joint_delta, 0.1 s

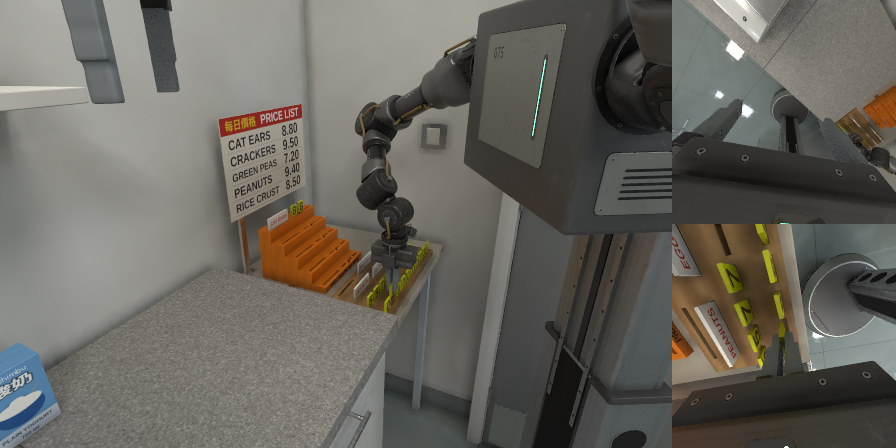R joints 53 54 -116 122 -46 -46 -97, 237 -327 871, 1 0 -100, -88 48 -1, 5. L joints 140 13 -133 79 -74 52 145, 563 220 1422, 0 0 -100, 0 -100 0, 110. Torso joints 938. Base. Camera 405 584 1435, -2 -92 -38, -100 3 -2

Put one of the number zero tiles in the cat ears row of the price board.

R556544508548438532531495 L500500501500500500501500
